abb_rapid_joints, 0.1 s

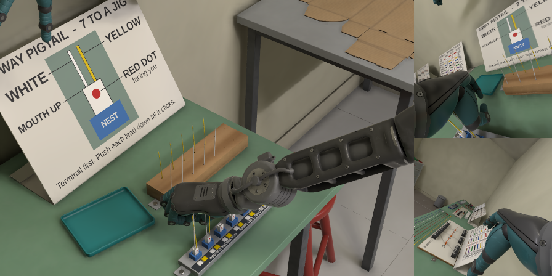R joints 8 7 -26 129 -8 -75 19, 519 -78 405, 41 8 -91, 90 15 41, 96, tips 15 -12 123, 21 106 124, 4 106 125, -13 107 122. L joints 13 51 -69 95 -17 0 63, 359 133 44, 10 -32 -94, -68 67 -30, 6, tips 18 -32 106, 18 -62 108, 6 -44 74, -10 -40 65. Torso joints 544. Base. Camera 830 818 941, -47 -60 -64, -79 62 -1
T_ROB_R: MoveAbsJ [8.4,7.4,-26.0,129.4,-8.2,-75.1,18.8], vmax, fine, tool0;
T_ROB_R: g_MoveTo 96.0;
T_ROB_R: Set_thumb [14.9,-12.1,123.1];
T_ROB_R: Set_index [21.1,105.7,124.2];
T_ROB_R: Set_middle [3.9,106.3,125.3];
T_ROB_R: Set_ring [-12.5,106.7,121.6];
T_ROB_L: MoveAbsJ [12.7,50.8,-69.5,94.7,-16.8,0.5,62.5], vmax, fine, tool0;
T_ROB_L: g_MoveTo 5.9;
T_ROB_L: Set_thumb [17.8,-32.1,106.2];
T_ROB_L: Set_index [18.1,-62.4,107.8];
T_ROB_L: Set_middle [6.2,-43.6,74.0];
T_ROB_L: Set_ring [-10.0,-40.3,65.5];
Set_torso [543.6];
Set_base [0.0,0.0,0.0];

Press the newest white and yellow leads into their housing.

T_ROB_R: MoveAbsJ [8.2,7.6,-25.9,130.0,-8.1,-75.6,18.7], vmax, fine, tool0;
T_ROB_R: Set_thumb [14.9,-12.0,123.1];
T_ROB_L: MoveAbsJ [11.2,48.8,-68.9,90.8,-18.5,3.3,63.9], vmax, fine, tool0;
T_ROB_L: g_MoveTo 6.1;
T_ROB_L: Set_thumb [17.9,-32.1,106.2];
T_ROB_L: Set_index [17.4,-62.5,107.7];
T_ROB_L: Set_middle [6.2,-43.7,74.2];
T_ROB_L: Set_ring [-10.0,-40.6,65.4];
Set_torso [542.1];
